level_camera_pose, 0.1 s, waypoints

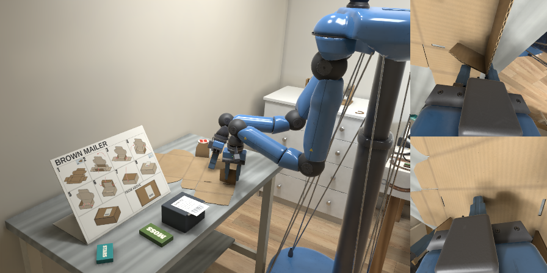R 53 772 1537, -28 91 -30, 11 34 94, 0. L 137 740 1381, -4 100 2, 98 4 -19, 35. Base. Camera 1590, 1 38 93, 100 -3 0
R513693634472591470511534594000 L534685595496600502598504481035 B500500500

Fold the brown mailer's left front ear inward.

R513697634473592472511532594000 L530684589496600501598504481035
